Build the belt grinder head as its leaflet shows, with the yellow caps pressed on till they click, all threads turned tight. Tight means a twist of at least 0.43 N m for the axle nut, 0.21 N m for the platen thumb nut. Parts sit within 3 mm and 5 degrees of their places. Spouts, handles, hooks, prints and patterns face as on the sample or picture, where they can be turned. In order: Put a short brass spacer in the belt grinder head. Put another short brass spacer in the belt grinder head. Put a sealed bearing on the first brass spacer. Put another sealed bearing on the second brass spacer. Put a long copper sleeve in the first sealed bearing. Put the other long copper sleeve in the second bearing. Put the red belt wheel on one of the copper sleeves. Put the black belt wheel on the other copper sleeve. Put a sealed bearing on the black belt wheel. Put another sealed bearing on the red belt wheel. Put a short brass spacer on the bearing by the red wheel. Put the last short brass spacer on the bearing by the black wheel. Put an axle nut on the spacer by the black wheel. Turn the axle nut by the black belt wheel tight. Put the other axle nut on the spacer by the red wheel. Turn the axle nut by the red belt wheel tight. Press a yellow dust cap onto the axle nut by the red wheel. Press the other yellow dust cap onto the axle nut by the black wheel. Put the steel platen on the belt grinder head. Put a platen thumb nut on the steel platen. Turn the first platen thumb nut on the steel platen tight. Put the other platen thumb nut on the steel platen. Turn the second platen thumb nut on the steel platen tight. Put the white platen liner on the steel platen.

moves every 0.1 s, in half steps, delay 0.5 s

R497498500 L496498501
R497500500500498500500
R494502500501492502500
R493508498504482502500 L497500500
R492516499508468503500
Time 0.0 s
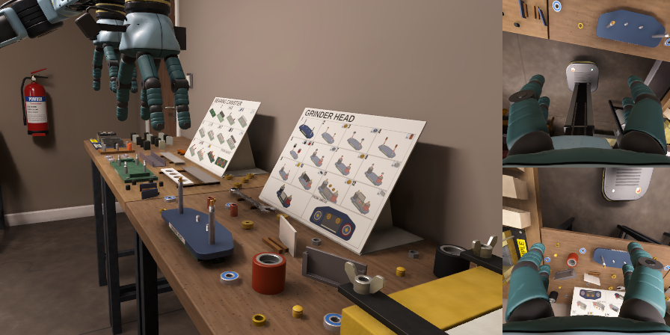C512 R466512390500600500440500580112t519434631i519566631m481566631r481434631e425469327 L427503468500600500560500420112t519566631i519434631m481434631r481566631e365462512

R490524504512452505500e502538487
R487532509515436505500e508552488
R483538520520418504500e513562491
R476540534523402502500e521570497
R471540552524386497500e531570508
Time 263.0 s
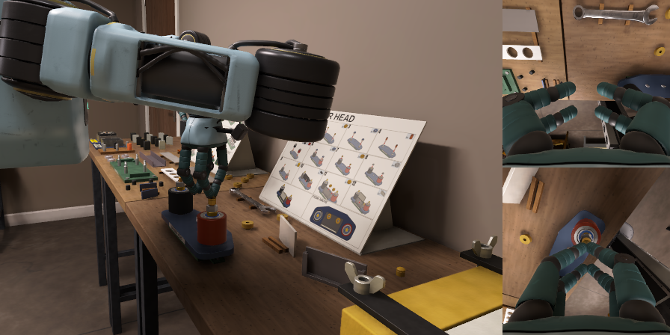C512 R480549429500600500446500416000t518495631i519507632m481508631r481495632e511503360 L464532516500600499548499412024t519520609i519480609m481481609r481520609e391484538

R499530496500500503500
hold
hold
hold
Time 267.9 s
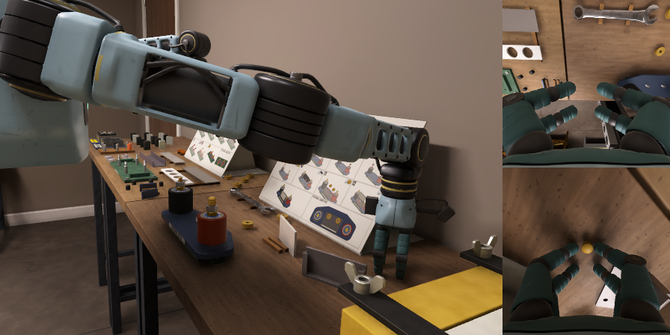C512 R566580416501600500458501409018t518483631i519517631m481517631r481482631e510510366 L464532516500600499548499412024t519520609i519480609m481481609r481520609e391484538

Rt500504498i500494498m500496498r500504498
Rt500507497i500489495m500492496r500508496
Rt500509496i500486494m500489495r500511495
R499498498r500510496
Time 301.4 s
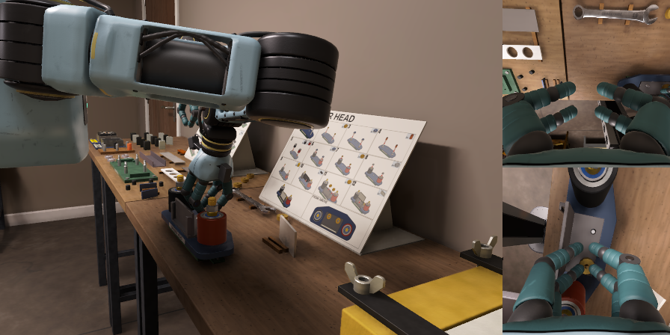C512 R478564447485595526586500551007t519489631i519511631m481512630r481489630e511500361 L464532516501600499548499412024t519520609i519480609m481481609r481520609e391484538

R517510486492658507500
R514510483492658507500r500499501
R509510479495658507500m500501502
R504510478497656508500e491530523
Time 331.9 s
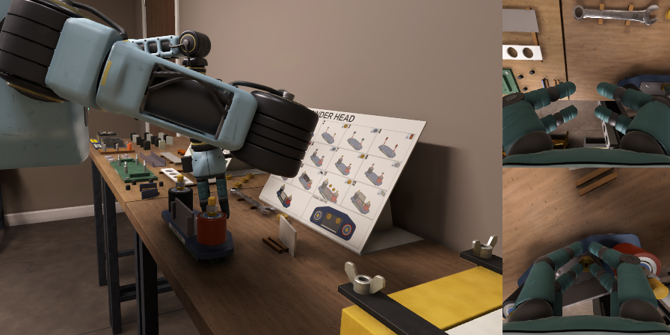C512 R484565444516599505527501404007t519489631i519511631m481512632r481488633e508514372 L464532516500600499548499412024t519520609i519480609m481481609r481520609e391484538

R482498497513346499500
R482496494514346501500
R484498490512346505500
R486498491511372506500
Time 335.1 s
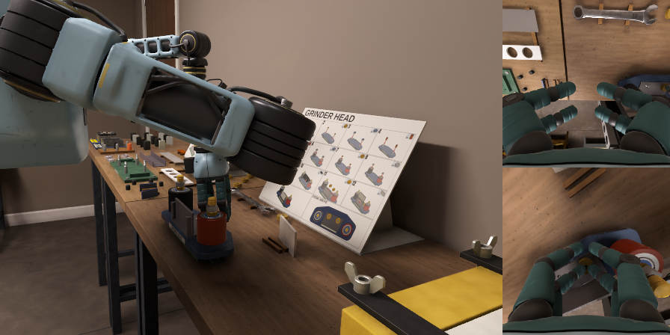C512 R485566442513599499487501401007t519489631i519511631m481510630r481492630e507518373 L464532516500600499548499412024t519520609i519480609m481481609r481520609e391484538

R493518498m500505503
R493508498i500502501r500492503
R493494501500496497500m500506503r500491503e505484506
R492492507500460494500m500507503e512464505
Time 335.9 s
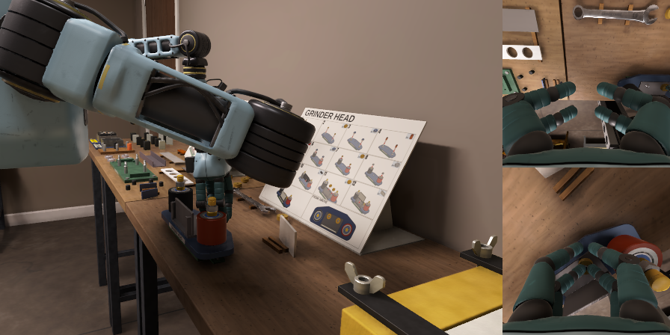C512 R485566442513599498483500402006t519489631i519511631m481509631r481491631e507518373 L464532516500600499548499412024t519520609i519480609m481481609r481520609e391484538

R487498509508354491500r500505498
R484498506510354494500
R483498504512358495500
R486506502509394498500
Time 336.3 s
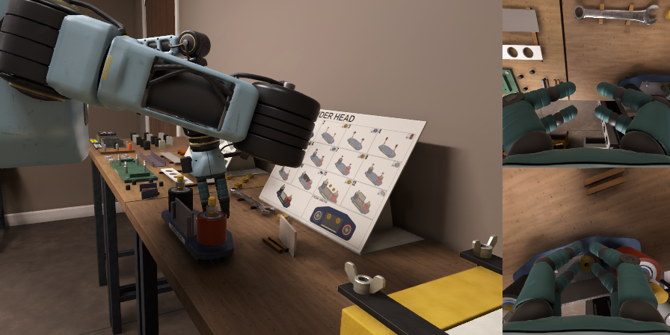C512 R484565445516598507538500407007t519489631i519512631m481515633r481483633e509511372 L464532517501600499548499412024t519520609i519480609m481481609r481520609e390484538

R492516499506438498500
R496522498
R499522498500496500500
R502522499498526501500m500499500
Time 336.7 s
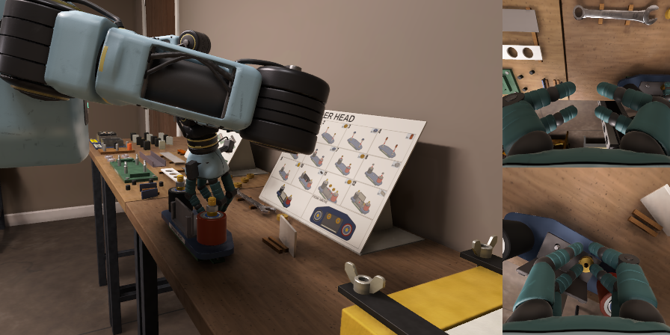C512 R482565447508597523593500464006t519489631i519511631m481512632r481488631e510507366 L464532516500600499548499412024t519520609i519480609m481481609r481520609e391484538

R506522498495554504500m500499501r500503499
R507520496495578504500
R512518495495588504500r500503500
R511518491495592504500m500497501
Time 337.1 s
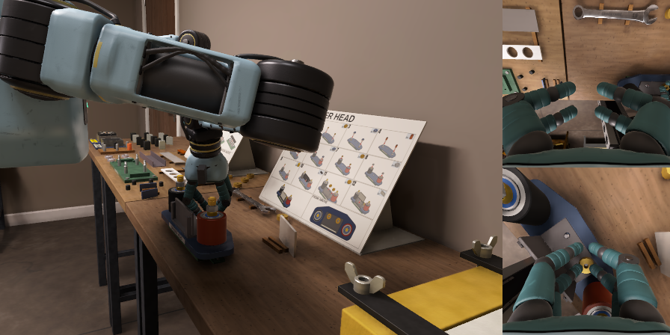C512 R481566447503596526600499490006t519489631i519511631m481512630r481486632e510507363 L464532516501600499548499412024t519520609i519480609m481481609r481520609e391484538

R509518489495590504500
R506518489497568503500m500496501
R501518489497542503500m500496500r500504500
hold
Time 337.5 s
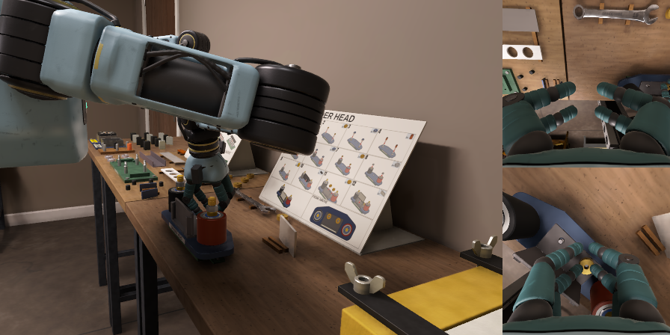C512 R482566447510597521591500458006t519489631i519511631m481513631r481487631e510509367 L464532517501600499548499412024t519520609i519480609m481481609r481520609e391484538

Rr500505500
R493518492
Rm500496500
R493512492r500505500
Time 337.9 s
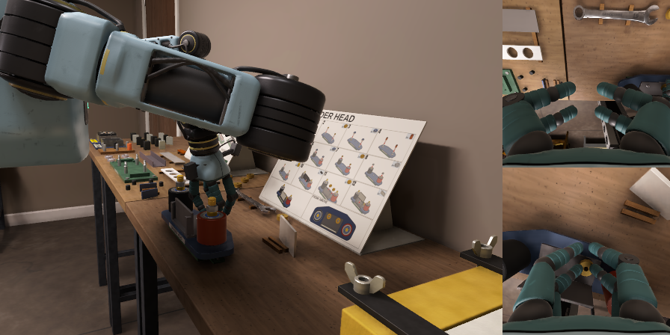C512 R484566447515598514568500427006t519489631i519511631m481512631r481487631e509511370 L464532517500600499548499412024t519520609i519480609m481481609r481520609e391484538

R495500491r500505499
R493490492502486499500m500495499
R489490496503454497500
R486490499506422495500m500495498r500506498
R486494502507400496500
R487498501509392498500m500500499r500500499
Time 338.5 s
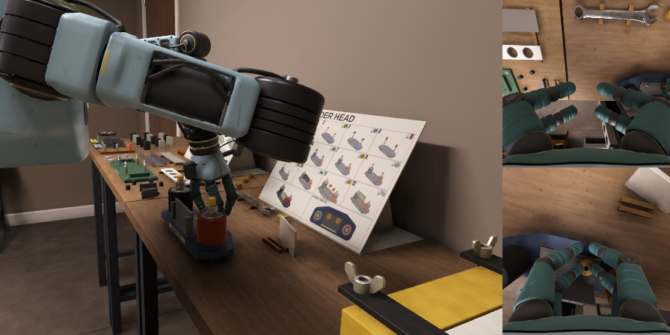C512 R484566447515598513566500425006t519489631i519511631m481513632r481488632e509511370 L464532517500600499548499412024t519520609i519480609m481481609r481520609e391484538

R489498502509390498500m500503500r500497500
R489504499507406499500
R490512498506438500500
R495520497
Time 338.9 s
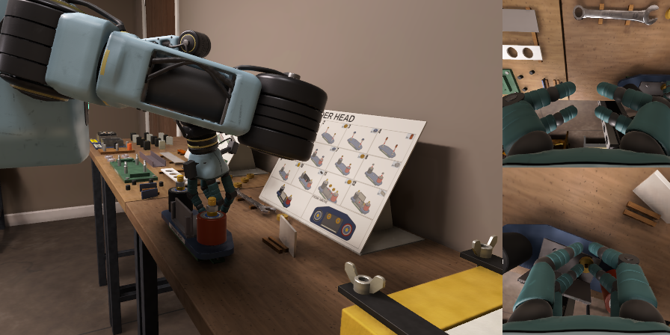C512 R482565447512597519584500445006t519489631i519511631m481509631r481491631e510509367 L464532516501600499548499412024t519520609i519480609m481481609r481520609e390484538

R497520497
R502522499500512500500r500499501
R506522498497542500500
R509522498494572500500m500500502r500498502
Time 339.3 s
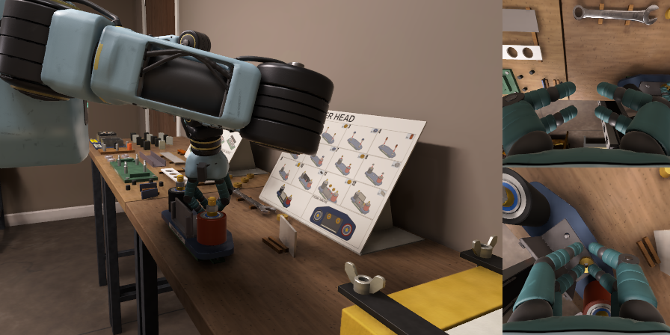C512 R480565447500596527600500500006t519489631i519511631m481511631r481490631e510507362 L464532516500600499548499412024t519520609i519480609m481481609r481520609e391484538

R512522495494592502500
R512522492494600502500e497518530
R511522488495602504500r500496503e494522529
R507522483494602505500m500502503r500495503
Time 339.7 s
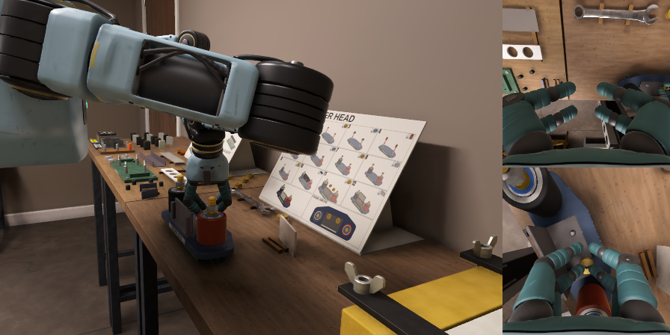C512 R480566447499596527600500505006t519489631i519511631m481511630r481490630e510508362 L464532516501600499548499412024t519520609i519480609m481481609r481520609e391484538

R504522480495604507500r500494503
R504520483497590505500
R501520489498560501500m500505504r500493504
Rm500507504
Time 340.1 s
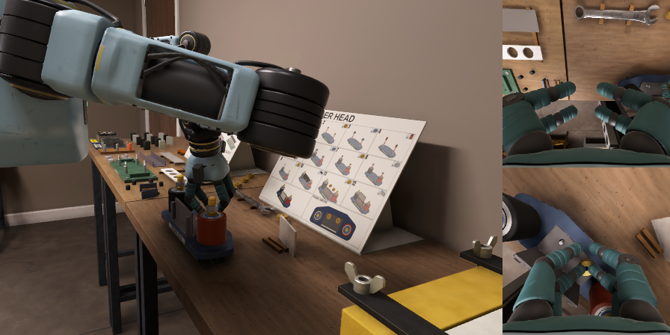C512 R483566448510597521591500458006t519489631i519511631m481510630r481491630e510509368 L464532517500600499548499412024t519520609i519480609m481481609r481520609e391484538

Rr500492504
Rm500508504r500491504
Rm500509504
Rm500510504r500490504
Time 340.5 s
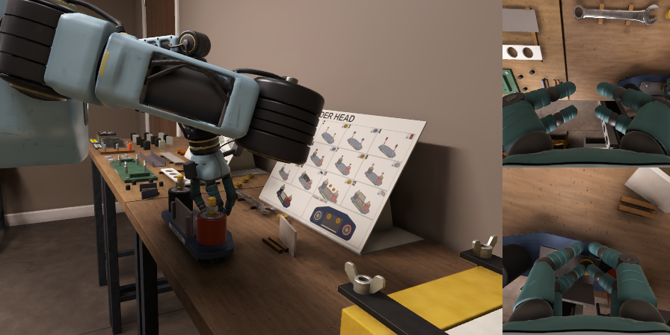C512 R485566446516598511558500418006t519489631i519511631m481508630r481491630e509512371 L464532516500600499548499412024t519520609i519480609m481481609r481520609e391484538

Rm500511504r500489504 Lt500504506i500496506m500496506r500504506
Rr500488504 Lt500517517i500483517m500482517r500518517
Rm500512504 Lt500532522i500466522m500465522r500535522
Rm500513505r500487505 Lt500538516i500459516m500459516r500541516
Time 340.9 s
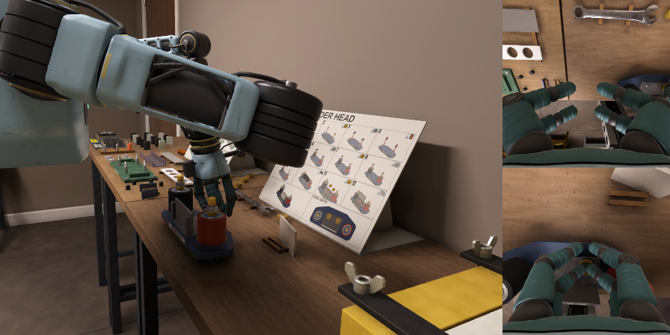C512 R485566446517598510551500414006t519489631i519511631m481508630r481492630e509512371 L464532516500600499548499412024t519520609i519480609m481481609r481520609e391484538

Rr500486505 Lt500530506i500471508m500471508r500529508
Rm500514505 Lt500517500i500482501m500482501r500518501
Rm500515505r500485505 Li500492499r500508499
Rm500516505r500484505
R491518492r500483505 L500500497500502500500t500496500i500504500m500504500r500496500
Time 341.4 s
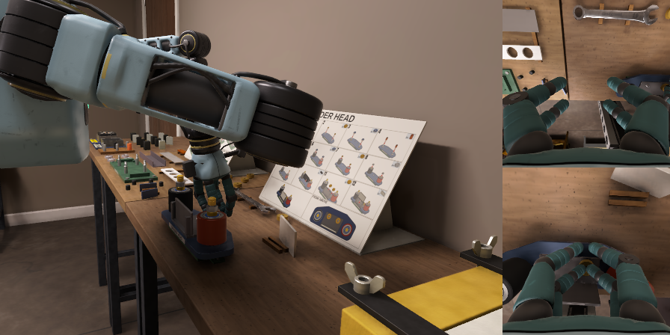C512 R485566446517598510551500414006t519489631i519511631m481508630r481492630e509512371 L464532516500600499548499412081t519549631i519452631m481452630r481548631e391484538

R491506492m500517505 L512506490500512500500t500488500i500512500m500512500r500488500
R491486492m500518505r500482505 L528516478500526500500
R495458494m500518505r500482505 L554530461500546500500t500489499i500511499m500510499r500489499
R500428494m500510502r500493502 L576542447500564500500t500489499i500510499m500510499r500490499
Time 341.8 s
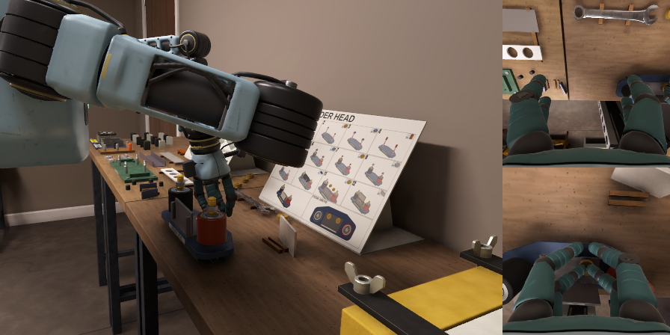C512 R485566446517598510551500414006t519489631i519511631m481508630r481492630e509512371 L464532516500600499548499412112t519566631i519435631m481435631r481565631e391484538

R510402481500502503500m500499499r500508498 L591552437502578499500t500489500i500511500m500511500r500489500
R518392463498502504500m500490497r500512497 L594556431502586499500t500487500i500512500m500512500r500488500
R534402433495500510500m500488497r500511497 L594558429500588497500t500487500i500512500m500512500r500488500
R546420407494500511500 L594558429500590497500t500488500i500512500m500512500r500488500e609518455
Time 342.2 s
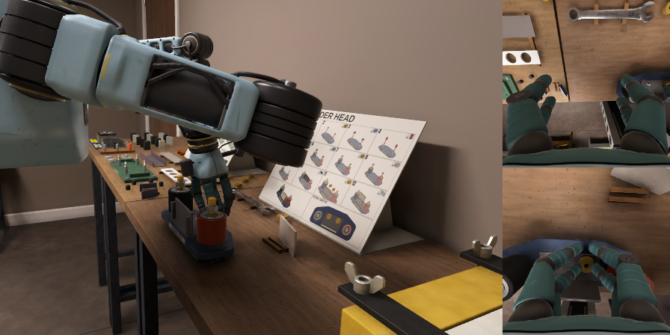C512 R484564446516598510551500414006t519489631i519511631m481521634r481478634e509512372 L468534514500600499537499407092t519554631i519446631m481446631r481554631e395484538

R556436388491500514500 L593560427500590497500t500488500i500512500m500512500r500488500e606520448
R561444381491500514500 L592560428500590497500t500495500i500511500m500511500r500489500e602520441
R561448378489500515500r500501499 L588560431500590497500t500495500i500505500m500505500r500495500e595530436
R559450382490500516500m500499499 L588560434500588497500t500499500i500501500m500501500r500499500e587532430
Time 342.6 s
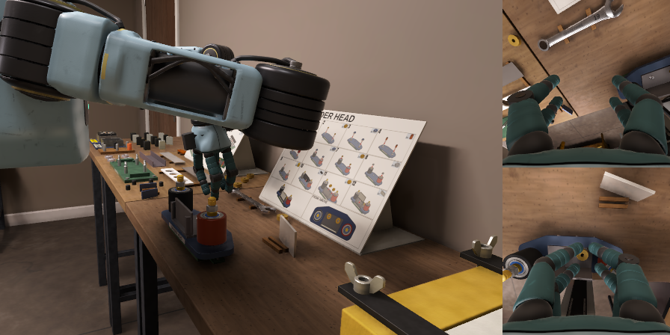C512 R487548441514599509551500414006t519489631i519511631m481517633r481485633e511505367 L483543504499600500492500400064t519539631i519459631m481458631r481541631e413486534

R550456399491502514500 L585560437500588497500t500492499i500510498m500510498r500490498
R540466421494502511500 L584560438500590497500t500499500i500502500m500502500r500498500
R524478448 L582560439500590497500t500493499i500511498m500511498r500489498
R512490474497500503500 L579558442500586497500t500503501i500498501m500498501r500502501
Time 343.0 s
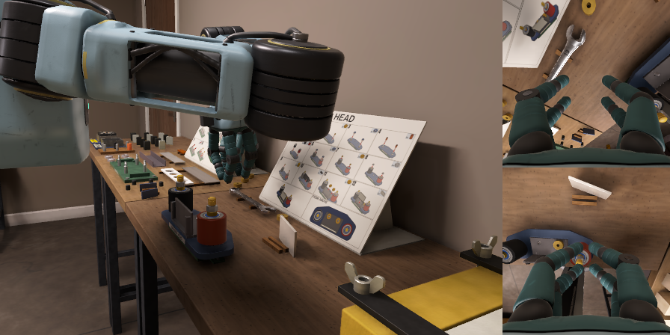C512 R496538423507600505551501414006t519489631i519511631m481512632r481488632e509500348 L498553493499600500445499417043t519529631i519470631m481470631r481530631e430489525

R502496490 L567550452500574497500
L551538464500558497500i500495501m500495501r500505501
L530524479500536497500t500502500
L513510491500520497500
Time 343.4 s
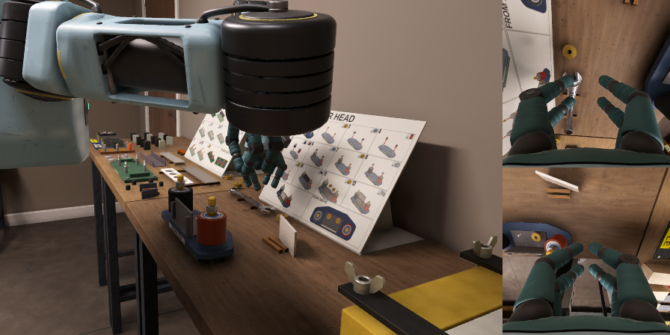C512 R503532408500600502550501414006t519489631i519511631m481511631r481489631e504497334 L513562483499600500412499453034t519525631i519475631m481475631r481525631e443495512

hold
hold
L497500500
hold
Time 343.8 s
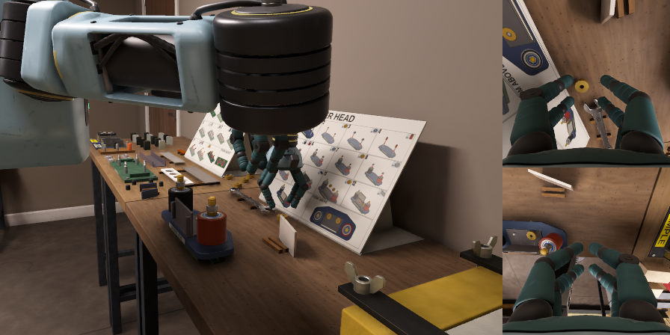C512 R504532407500600501550501414006t519489631i519511631m481511631r481489631e504496333 L523569476499600500401499487038t519527632i519473631m481473631r481527631e451500499

hold
hold
R495500504
hold
hold
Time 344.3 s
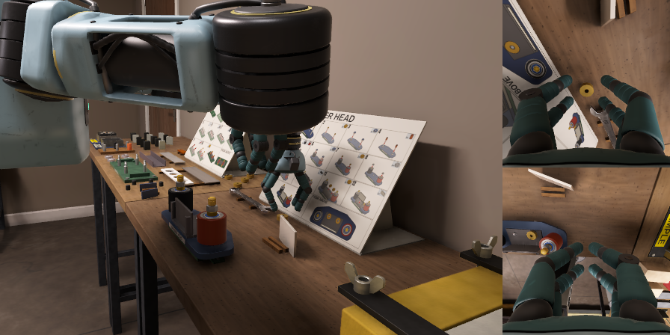C512 R504532407500600501550500414006t519489631i519511631m481511631r481489631e504496333 L523570476500600500400500491039t519528631i519473631m481472631r481527631e451500498

hold
hold
L496512501
L496526501499498498500
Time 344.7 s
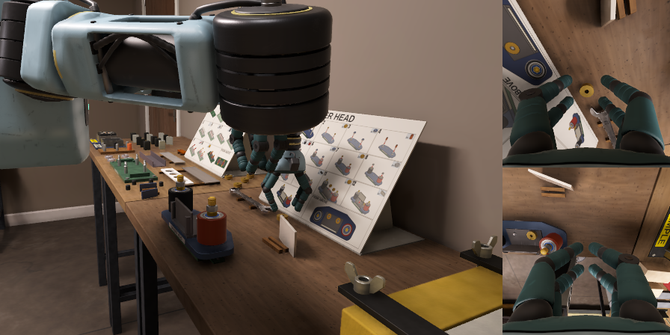C512 R504532407500600501550501414006t519489631i519511631m481511631r481489631e504496333 L523570476500600500400500491039t519528631i519473631m481472631r481527631e451500498

L497538503
L497542503
L496536501
L496526501
L496516501
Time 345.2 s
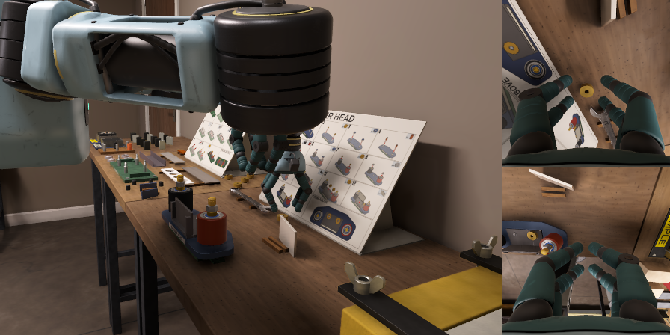C512 R504532407500600501550501414006t519489631i519511631m481511631r481489631e504497333 L523572476500600500400500491039t519528631i519473631m481472631r481527631e451501497

hold
hold
hold
hold
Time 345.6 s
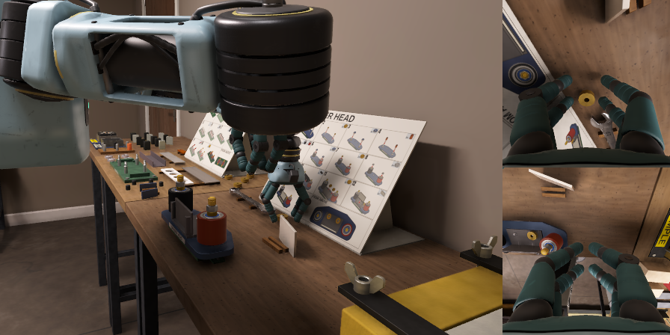C512 R504532407500600501550501414006t519489631i519511631m481511631r481489631e504497333 L523578476500600500400500490039t519528631i519473631m481472631r481527631e451504496

hold
hold
L496496501
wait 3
Lt500494500i500506500m500506500r500494500
Lt500498499i500503499m500503499r500497499
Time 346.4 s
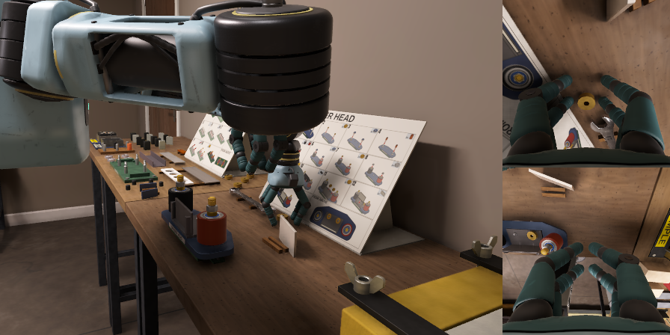C512 R504532407500600501550501414006t519489631i519511631m481511631r481489631e504497333 L523579476500600500400500490039t519528631i519473631m481472631r481527631e451505496

Lt500494499i500510498m500510498r500490498
Lt500495500i500505500m500505500r500495500
Lt500496500
Lt500496501i500503501m500498501r500502501
Lt500499500i500501500m500502500r500498500
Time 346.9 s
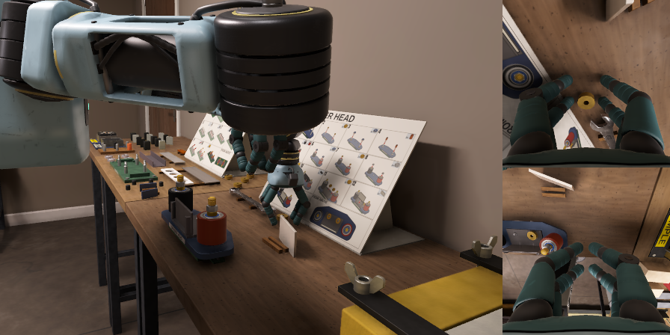C512 R504532407500600501550501414006t519489631i519511631m481511631r481489631e504497333 L523579476500600500400500490033t519525631i519476631m481475631r481524631e451505496

Lt500495498i500508497m500509497r500491497
Lt500491496i500514494m500517494r500483494
Lt500489496i500517493m500520493r500480493
Lm500519493r500481493
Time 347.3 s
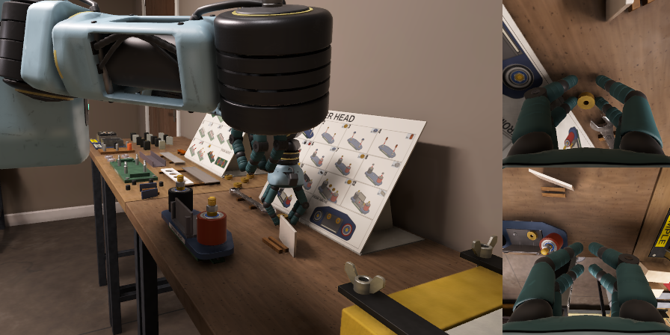C512 R504532407500600501550501414006t519489631i519511631m481511631r481489631e504497333 L523579476500600500400500490022t519519631i519482631m481478631r481522631e451505496

Lt500497499i500506498
Lr500482493
Lt500505502i500494503m500509497r500491497
L496494501t500509503i500488504m500503499r500497499
L496488501t500506502i500491503m500506498r500494498
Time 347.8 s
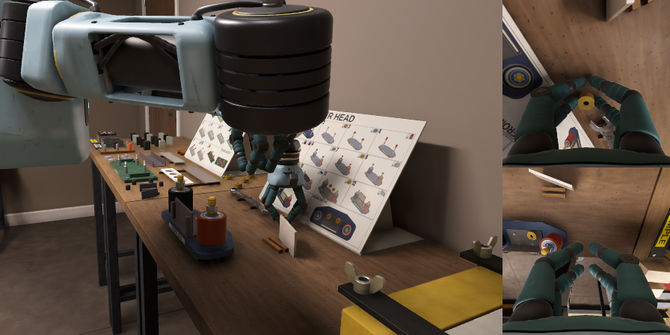C512 R504532407500600501550501414006t519489631i519511631m481511631r481489631e504497333 L523579476500600500400500490000t519509627i519496625m481481631r481519631e451505496

L496478501t500498499i500502499m500514495r500486495
L492464499500496500500t500492497i500511496m500519493r500481493
L485452495500486500500i500511495
L466448485500462500500i500507497
L445452473500438500500i500502499
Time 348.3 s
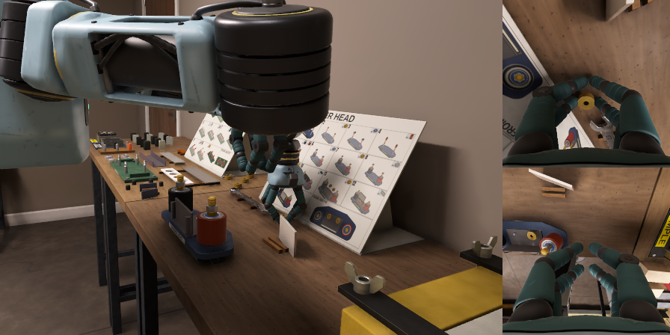C512 R504532407500600501550501414006t519489631i519511631m481511631r481489631e504497333 L523578476500600500400500490009t519515629i519490628m481480631r481520631e451504497

L429462467500422500500t500501501i500498501m500514495r500486495
L422472465498412501500t500508503i500489504m500504499r500496499
L419478465498410501500t500508503i500488504m500503499r500497499
L417482466498408501500t500502501i500496502m500510497r500490497
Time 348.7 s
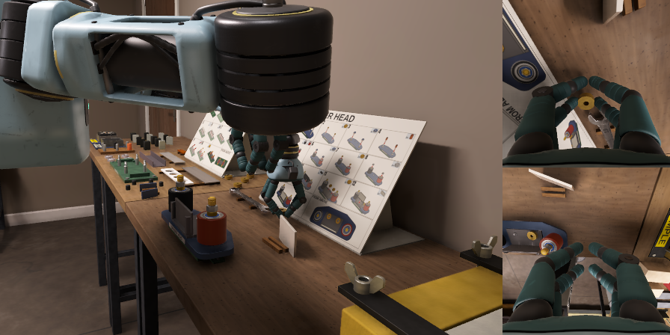C512 R504532407500600501550501414006t519489631i519511631m481511631r481489631e504497333 L522573476501600500401501486000t519510627i519496625m481481630r481519630e450501500

L416484467498408501500t500494497i500508496m500518493r500482493
L413482467498406501500t500492497i500512495m500519493r500481493
L411482468498406501500t500494497
L410482470498408501500i500504498e475482529
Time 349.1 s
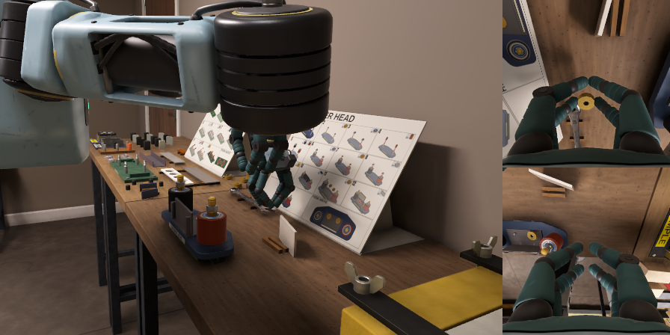C512 R504532407500600501550501414006t519489631i519511631m481511631r481489631e504497333 L511567470501600500416501446006t519514629i519492627m481480631r481520631e445497509

L408484471498408501500e477484525
L410484472498412501500t500505502i500493503m500509497r500491497
L421488476500424503500t500509503i500488505m500503499r500497499
L439490482500440503500t500506502i500491503m500506498r500494498
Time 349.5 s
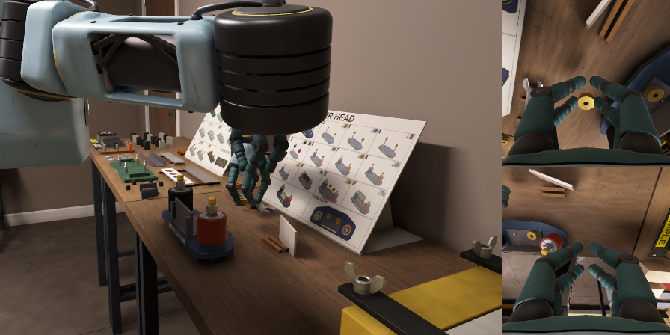C512 R504532407500600501550501414006t519489631i519511631m481511631r481489631e504497333 L498564465501600500454501411000t519510627i519495625m481481630r481519631e440495515

L461494489500462503500t500498499i500502499m500514495r500486495
Lt500492497i500511495m500519493r500481493
hold
Li500507497
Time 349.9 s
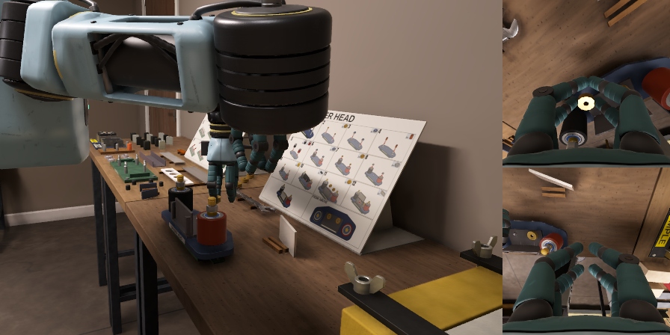C512 R504532408500600501550501414006t519489631i519511631m481511631r481489631e504497333 L484561460502600500502500400001t519511628i519494626m481481631r481519631e436492519

L497498500t500499500
Lt500501501i500498501m500514495r500486495
L498506501t500508503i500489505m500504499r500496499
L501522502t500506502i500491504m500506498r500494498
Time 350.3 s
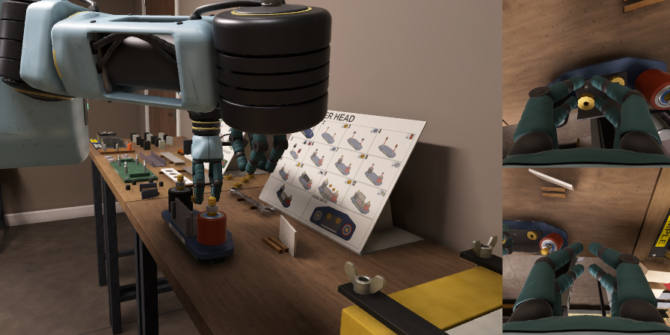C512 R504532408500600501550501414006t519489631i519511631m481511631r481489631e504497333 L478561458501600500524500403001t519511627i519494626m481481630r481519630e436492520

L503536500t500500499i500499500m500513495r500487495
L503540500t500493498i500509496m500519493r500481493
L501536502
L498526501500502500500t500496499r500482493
L499516498500510500500
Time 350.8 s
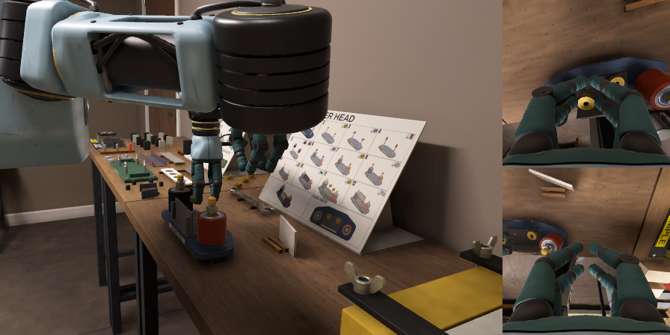C512 R504532408500600501550500414006t519489631i519511631m481511631r481489631e504497333 L478562458500600500524500403009t519515629i519490628m481480631r481520631e436493520

L497508497500522500500t500502500i500498500m500514495r500486495
L498502494500532500500t500508502i500489504m500504499r500497499
L498500491500540500500i500488504m500503499r500498499
L499500493500540500500t500502501i500496502m500510497r500491497
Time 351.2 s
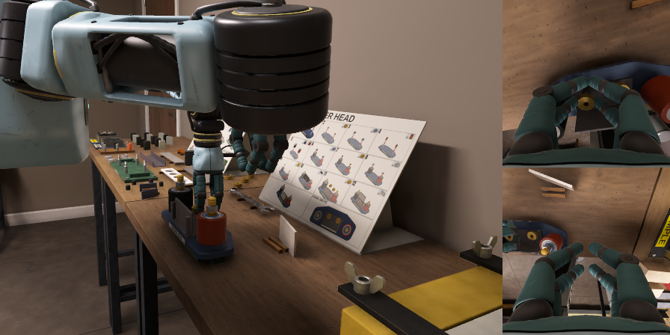C512 R504532408500600501550500414006t519489631i519511631m481511631r481489631e504497333 L479568458500600500524500403000t519509628i519496626m481481630r481519630e436496519

L498500494499534498500t500494498i500508497m500518494r500483494
L497500497499522498500t500492497i500512495m500519493r500482493
Lt500494498
Li500505498
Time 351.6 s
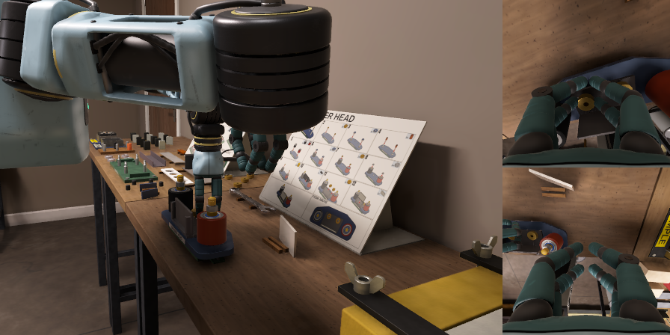C512 R504532408500600501550500414006t519489631i519511631m481511631r481489631e504497333 L479569457500600500509500400010t519515629i519489628m481480631r481519630e437496519

L497500500502502499500t500499500i500502499
Lt500505502i500494503m500509497r500492498
Lt500509503i500488505m500503500r500498500
Lm500503499
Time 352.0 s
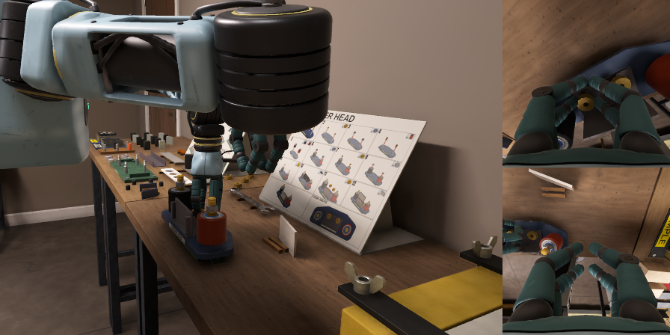C512 R504532408500600501550501414006t519489631i519511631m481511631r481489631e504497333 L479569456500600500494500400000t519510627i519496625m481481630r481518630e437496518

Lt500506502i500490503m500501500r500499500
Lt500505501i500491502m500498500r500502500
Lt500506501i500491501m500496500r500504500
Lr500504500
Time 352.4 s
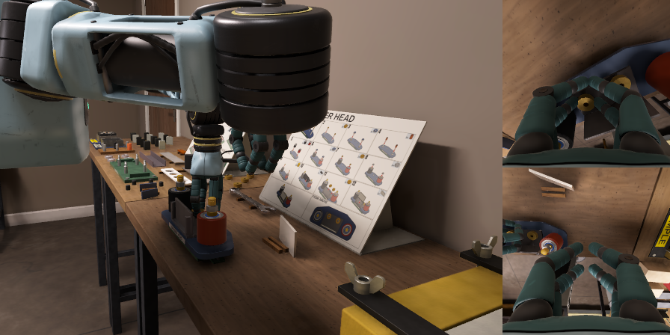C512 R504532407500600501550500414006t519489631i519511631m481511631r481489631e504497333 L479569456500600500493500400005t519513629i519492627m481481631r481519630e438496518

Li500495500
L497498500
hold
L497496500
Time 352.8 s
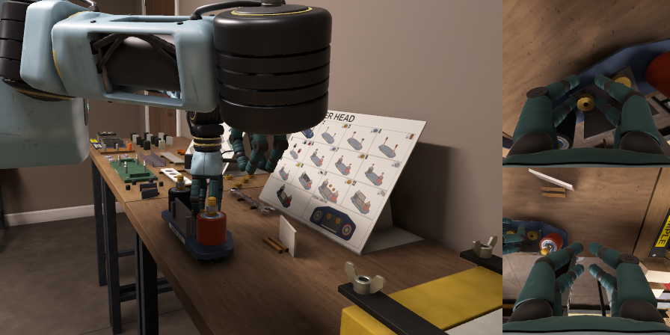C512 R504532407500600501550500414006t519489631i519511631m481511631r481489631e504497333 L479569456500600500493500400024t519521631i519481631m481478631r481521631e438496518

L497490500
L496484501
L496476501
L494474502
L496478501
